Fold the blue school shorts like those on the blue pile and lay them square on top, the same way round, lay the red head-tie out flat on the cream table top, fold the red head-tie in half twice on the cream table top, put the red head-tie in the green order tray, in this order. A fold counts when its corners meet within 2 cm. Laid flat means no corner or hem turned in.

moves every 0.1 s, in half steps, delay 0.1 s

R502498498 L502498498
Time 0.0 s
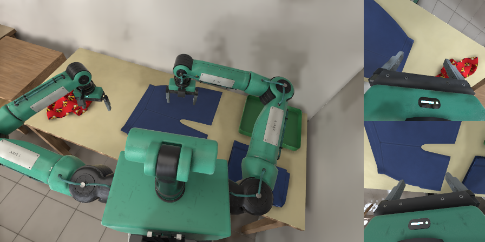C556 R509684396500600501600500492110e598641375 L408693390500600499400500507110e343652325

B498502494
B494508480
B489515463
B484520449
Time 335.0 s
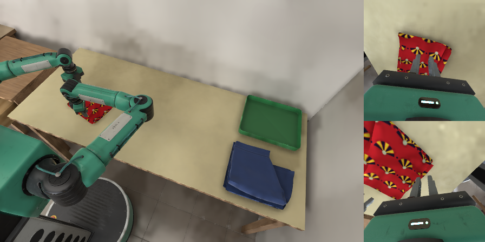C556 R375735411495600503525504403018e465676378 L354732453501599484548513587022e268682426

R506498493499536503500 L486498475503506497500
R506498493499536503500 L486498474505506496500
R504500494499534503500 L486498474505506497500
R504500494499534503500 L486500474504506498500
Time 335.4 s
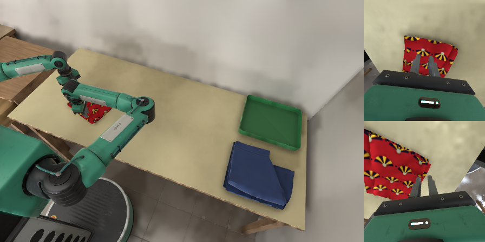C556 R376735410494600504499504400018e466677377 L350732448503599488552509585022e262682423

R506498495499536503500 L487500473503506497500
R506498495499536503500 L487500473503506497500
R504498494500534504500 L487502473505506496500
R505498496500534504500 L489502472505506496500
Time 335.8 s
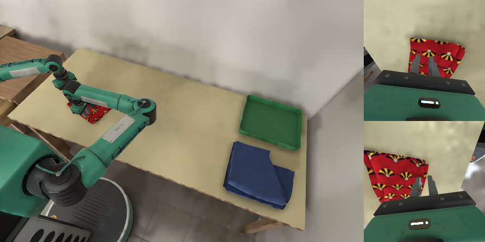C556 R377735409493600504475503403018e468679376 L348733444505599490556506583022e256683421

R506498495499536503500 L488502470503506497500
R506498493498534501500 L489504472504504498500
R504498494499530503500 L491504476504504498500
R503498497501524502500 L493502481503504497500
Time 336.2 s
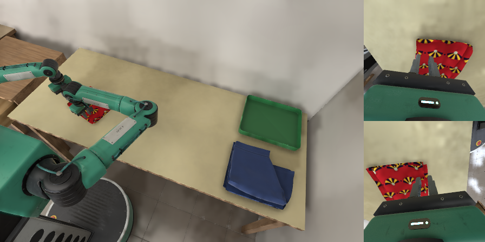C556 R378735408492600506448501414018e469681374 L345734438507600493559501580022e251683418

R503500497500516500500 L495502485
R501498497500510500500 L498500490502502499500
R501498497 L499500494
hold
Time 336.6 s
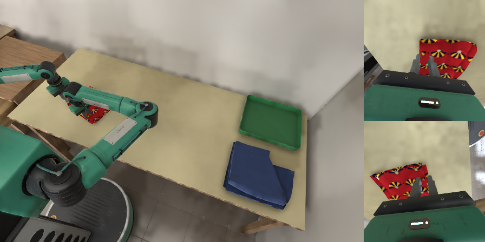C556 R378735408492599507439500421018e470681374 L344735435508599494561499579022e248684416

L501498497
hold
R502502499500500500523 L501500497500500500514
R502508499499500498500 L503508497501500502500
R502518499500500496500 L502518495503500503500
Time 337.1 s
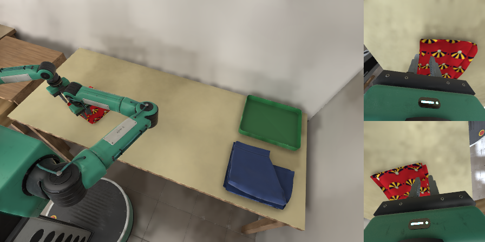C556 R378735408492600506439500421033e470682374 L344735435508599494561499579036e248684416

R504526498499500494500 L500524496505500502500
R504530498499500494500 L500528496507500501500
R503530501499500494500 L500530496508500503500
R503530501499500494500 L501530493506500504500
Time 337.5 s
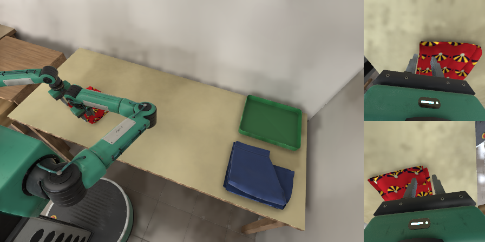C556 R379741409497600506439503421041e468683374 L344741435507600498561497579036e249686416

R504526498499500494500 L501524493505500502500
R504520498500500496500 L502518495505500502500
R502514499501500497500 L500514496
R501508497501500497500 L501508497
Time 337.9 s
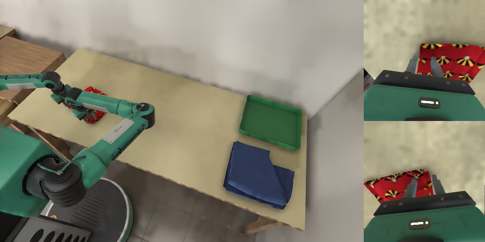C556 R379747409501600505439505421041e466685375 L344747434505600502561495579036e249688415

R501502497
hold
hold
R501502497 L501502497
R501506497 L501506497
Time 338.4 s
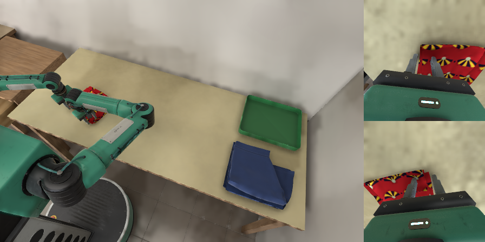C556 R379748409502600505439505421041e465686375 L344748434505600502561495579036e249689415

R501508497 L501508497
R500506500 L501506497e503496503
hold
R501500497
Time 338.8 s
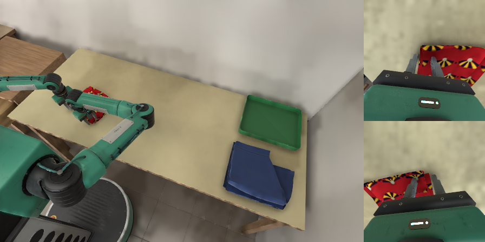C556 R379750409502600505439505421041e465687375 L344750434505600502561496579036e250689415

L499498498
hold
hold
R501500497 L501502497
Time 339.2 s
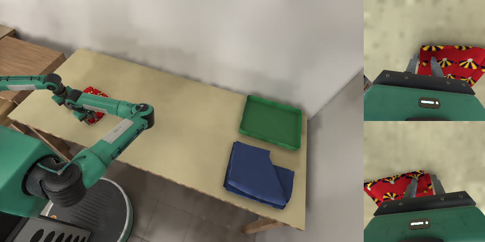C556 R379750409502600505439505421041e465687375 L344750434505600502561495579036e249688415

R501504497 L501504497
R502506499 L501504497
R502506499 L502504499
L502506499
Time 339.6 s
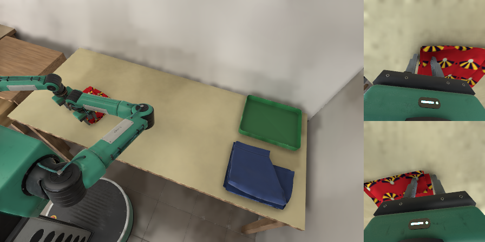C556 R379750409502600505439506421041e465687375 L344750434505600502561495579036e249689415

hold
hold
R501504497
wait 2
R501504497500500500493 L501504497502500499493
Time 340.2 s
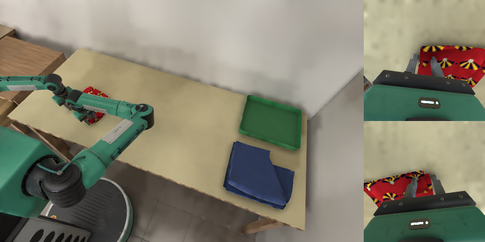C556 R379750409502600506439506421041e465687375 L344750434504600502561496579036e250689415

R501504497502500499500
R502504499504500498500 L502504499
hold
R501506497 L502504499500500500497
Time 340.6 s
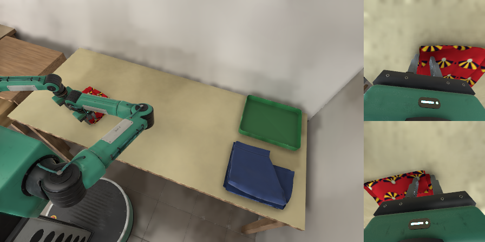C556 R379750409503600507439507421034e464687375 L344750434505600503561495579030e250689415

L502504499500500500490
hold
L499504498500500500509
hold
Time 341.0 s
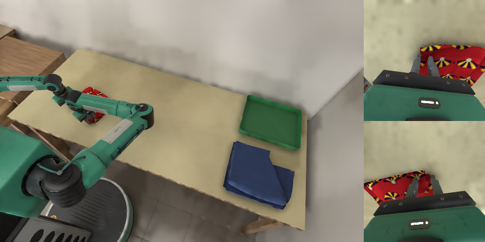C556 R379750409503600507439507421034e464687375 L344750434505600503561495579020e250689415

hold
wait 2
R501506497500500500490 L501504497500500500493
R501504497502500499490 L501504497502500499500
hold
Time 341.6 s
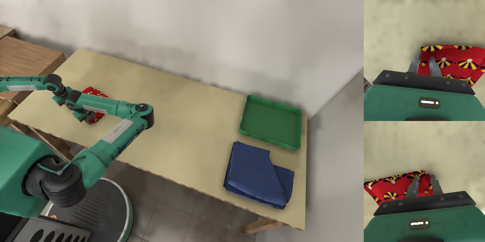C556 R379750409503600507439507421031e464687375 L344750434505600503561495579029e250689415

R501506497502500499500
hold
hold
R503506497500500500490 L499504498502500499492
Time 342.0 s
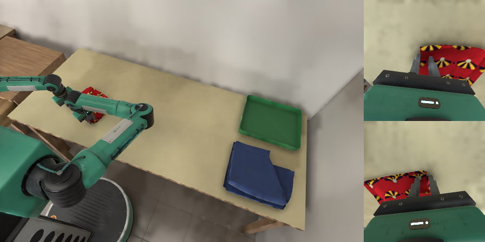C556 R379750409504600508439509421024e464687376 L344750434505600504561494579022e249689415

R503506497502500499500 L499504498504500498500
L501506497503500497500
hold
hold
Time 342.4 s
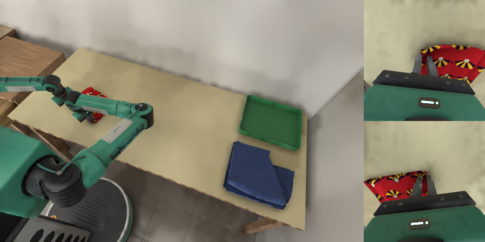C556 R379750409504599509439510421015e464686376 L344750434507600506561491579015e248689415

hold
R501506497500500500493 L501506497500500500493
R501504497501500497493 L501504497504500498493
R501506497505500496500 L499506498505500497500
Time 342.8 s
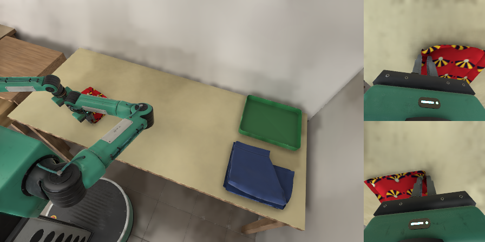C556 R379750409504599510439510421007e464686376 L344750434507600506561491579008e248689414

L501506497
R501504497 L501504497
L501504497500500500500
hold
hold
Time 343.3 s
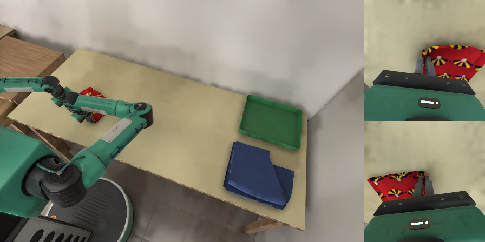C556 R379750409507599512440513421006e463686376 L344750434509599509561488579007e247689414

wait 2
L501502497
R501500497 L501500497
R501498497 L501498497
R501496497500500500495 L501496497
hold
R501498497 L501498497500500500495
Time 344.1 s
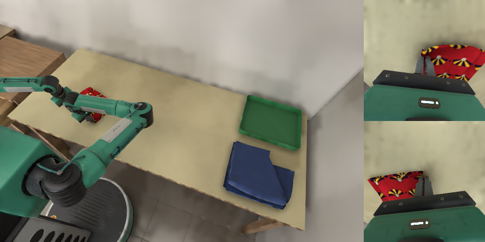C556 R379749409507599512440513421003e463686376 L344750434509599509561488578006e247689414

hold
hold
hold
hold
hold
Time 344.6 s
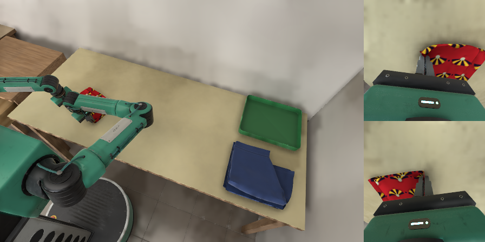C556 R379749409507599512440513421003e463685376 L344749434509599509561488578003e247688414

hold
R502494499 L502496499502500499500
R503488501502500499500 L502490499
R503482501505500497500 L503482501504500498500
R505476502505502496500 L503476503505498496500
R505472502505502496500 L505472502506498495500
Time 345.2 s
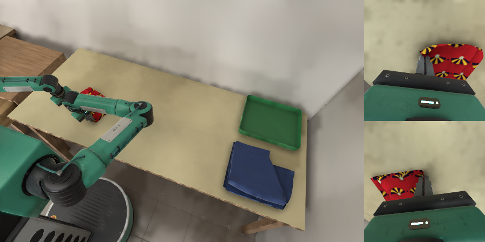C556 R380748410507599512440514421003e464684377 L344748434510599509561487578002e246688414

R503474503505500497500 L505472502506500495500
R503474503505500497500 L506474504507500497500
R505474502505500496500 L506474504507500497500
R505476502505500496500 L505476502505500496500
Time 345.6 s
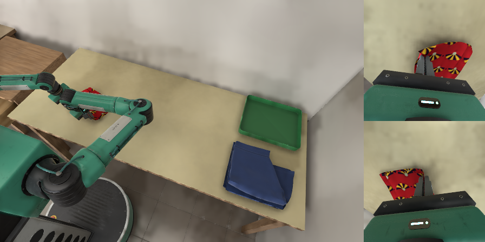C556 R380742411510598517440519423003e464681377 L345742435513598514559480578002e245686413

R503480501505500496500 L503478501503500497500
R503484501 L502484499504500498500
R503488501504500498500 L502488499504500498500
hold
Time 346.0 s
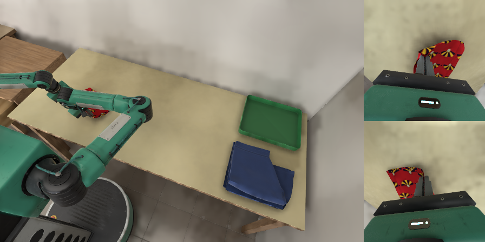C556 R381738411513597519440523423003e463678378 L345738436515597517559477577002e245685413

hold
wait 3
R501496497 L501496497
R501488497e500492500 L501488497e503488501
R501478497e500480500 L502476499e503478501
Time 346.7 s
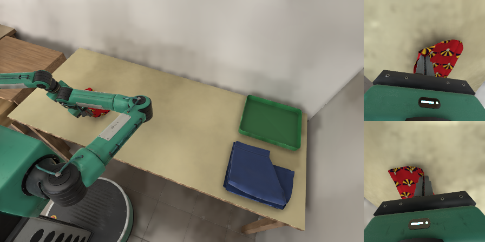C556 R381737412513597520441524423003e463677378 L346737436516597518559476577002e244685413

R501468497e500468500 L501466497e503468501
R501460497e500462500 L501460497e503462501
R501450497e500454500 L501450497e501454502
R501444497e500452500 L501444497e502454504
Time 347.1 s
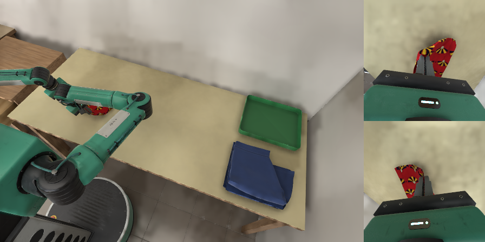C556 R381730412513597520440524423003e463670378 L346730436516597518559476577002e244678413

R501452497e500458500 L501452497e503460501
R501454497e500458500 L501454497e503460501
R501456497e500458500 L501456497e503458501
R501456497e500458500 L501456497e503458501
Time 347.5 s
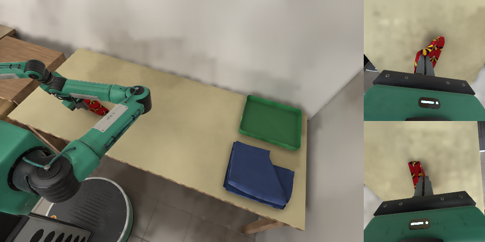C556 R381720412513597520440524423003e463660378 L346720436516597518559476577002e244668413

R501456497e500458500 L501456497e503458501
R501456497e500460500 L501456497e503458501
R501454497e500458500 L501454497e503458501
R501454497e500458500 L501454497e503458501
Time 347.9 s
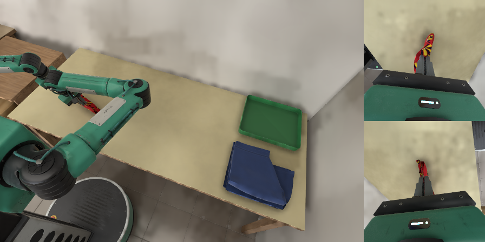C556 R381710412513597520440524423003e463651378 L346710436516597518559476577002e244658414

R501456497e500458500 L501456497e503460501
R501458497e500460500 L501456497e503460501
R501458497e500460500 L501458497e503460501
R501456497e500460500 L501456497e503458501
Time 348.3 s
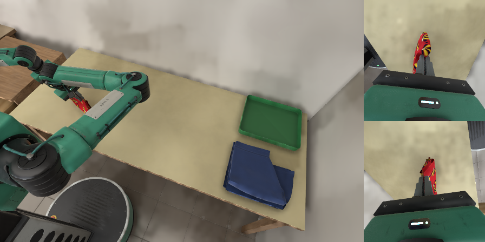C556 R381702412513597520440524423003e463642378 L346702436516597518559476577002e244649413

R501458497e500460500 L501456497e503458501
R501458497e500460500 L501458497e503460501
R501458497e500458500 L501458497e503460501
R501460497e500460500 L501460497e503462501
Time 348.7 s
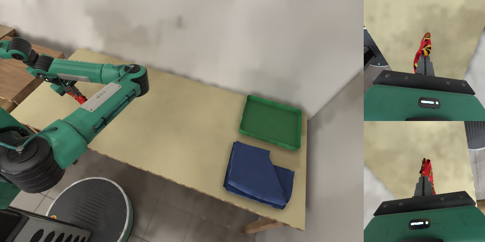C556 R381692412513597520441524423003e463633378 L345692436516597518559476577002e244640413

R501466497e500466500 L501466497e503464501
R501476497e499476498 L501476497e503472501
Re497490499
R503496497 L503496497
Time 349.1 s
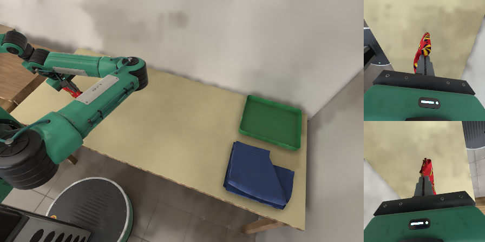C556 R381685412513597520440524423003e463625378 L345685436516597518559476577002e244632413

hold
hold
hold
hold
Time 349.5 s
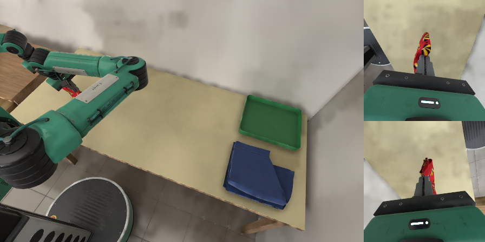C556 R381685412513597520440524423003e463625378 L346685436516597518559476577002e244632413

hold
R501498497
hold
R504498498 L504496498
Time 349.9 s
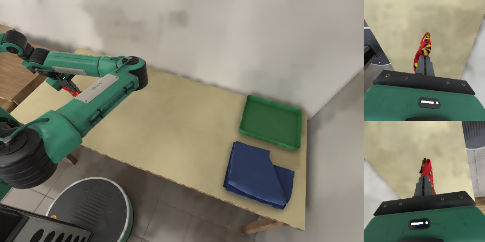C556 R381685412513597520440524423003e463625378 L346685436516597518559476577002e244632413

R513496505500498500500 L510496502502496499500
R524494513502494499500 L518494505502494499500
R536494521502492499500 L528494509502492499500
R545494526502490499500 L536494512502488499500
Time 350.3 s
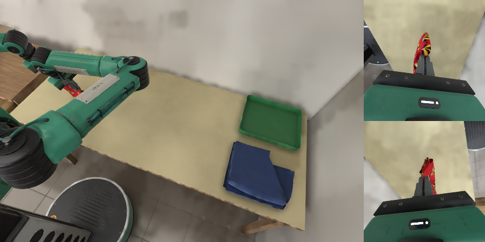C556 R383684413513597521442525422003e465624377 L347684437516597519557475578002e246632414

R547494527502488499500 L538494511504488498500
R546494527504488498500 L536492512504488498500
R544494528504488498500 L536492512504488498500
R546492527504488498500 L536492512504488498500
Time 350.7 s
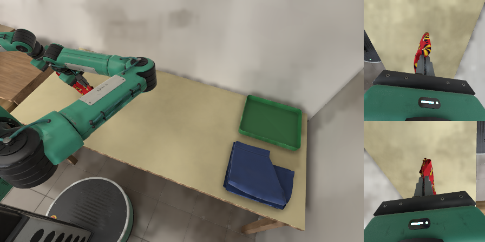C556 R393684420512597523449526418003e472622374 L355684440515596522550474583002e254634419

R546494529504488498500 L536494512504488498500
R546496529504488498500 L539494513504488498500
R546496527502488499500 L539494513504488498500
R546494527502488499500 L539494513502488499500
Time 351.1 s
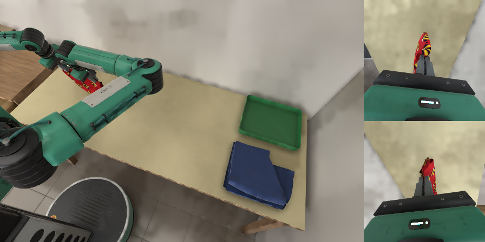C556 R403683427511596527457529414003e478620369 L363683444514596525542471586002e262636422

R545494530504488498500 L539494513502488499500
R543494531504488498500 L539494513504490498500
R542494529504490498500 L537496514504490498500
R542494529504490500500 L537496514504488498500
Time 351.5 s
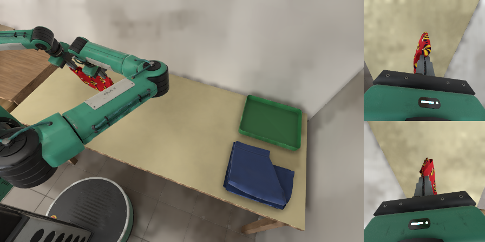C556 R413682434509595529465530411003e483618366 L372682447512595528534469589002e272637425

R543496531503488501500 L537494514504488498500
R543496531502488499500 L539494513502488499500
R545496530504488498500 L539496513502488499500
R542496529504488498500 L540496515504488498500
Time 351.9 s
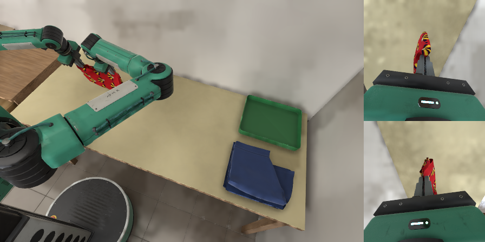C556 R422681441507595531473532409003e487617362 L380681450511595530526468591002e281638427

R542496529502488499500 L540496515504488498500
R543496531502490499500 L539498513504488498500
R545498530504490500500 L541498512502490499500
R544498528504488500500 L543498511502490499500
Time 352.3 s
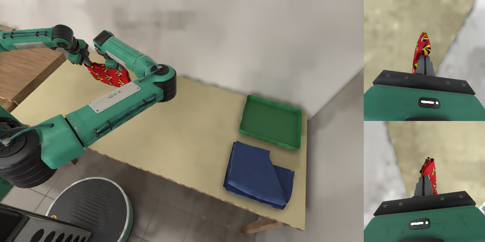C556 R431681447505594533480533408003e489617360 L388681454509594533519466592002e291638429

R542498529502488499500 L541498512503488501500
R542498529502490499500 L541498512503488501500e554492504
R542498529503490501500e499498503 L542498514504490498500
R544498528502488499500 L542496514504490498500
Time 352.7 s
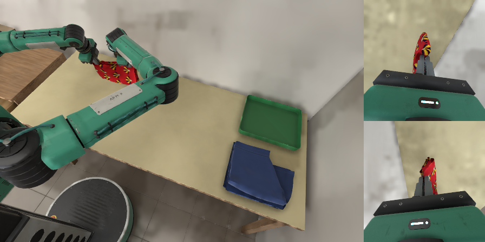C556 R441681455502594535489535407003e491618358 L398681457505594535510465593002e302637429

R544496528502488499500 L543498511502488499500
R541498527503490501500 L543498511502488499500
R537498523504490500500 L538498511502490499500
R531498519504492498500 L532496507502492499500
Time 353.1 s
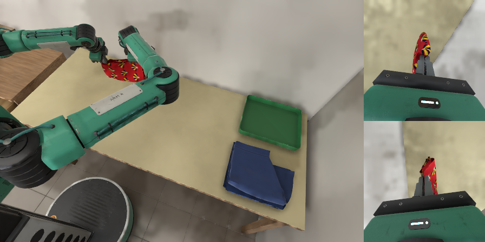C556 R451681462499593536496536407003e491617358 L408681460502593536502464593002e314637429

R522496514502494499500 L522496505
R513496509 L512496503502496499500
L504498500
hold
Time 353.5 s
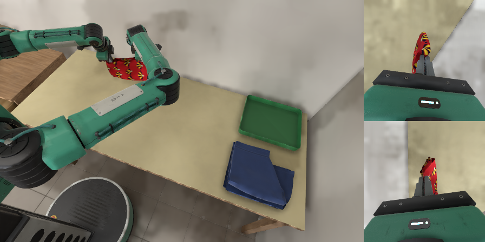C556 R457681465497593537501537407003e491618358 L414681462501593537498463593002e320636427

R497496499499498498500
R497496499
hold
hold
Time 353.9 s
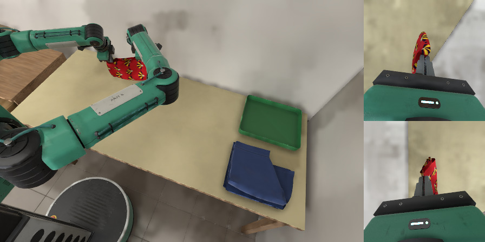C556 R457681465497593537502537407003e491618358 L414681462501593537497463593002e321636427

hold
R497496497 L495498498
R495496498
L496498500
R497498497
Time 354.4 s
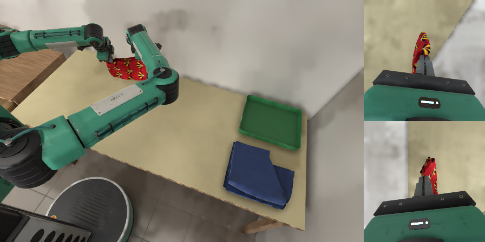C556 R457681465497593537502537407003e491618358 L414681462501593537497463593002e320636427

hold
hold
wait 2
B501498499
B504493497
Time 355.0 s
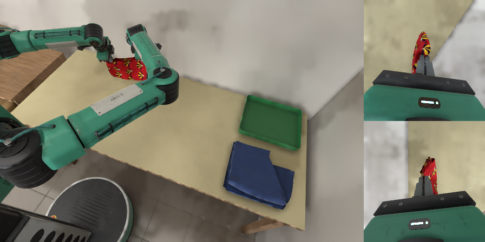C556 R457681465497593537502537407003e491618358 L414681462501593537497463593002e320636427

B507486494
B511479492
B514473489
B517466486
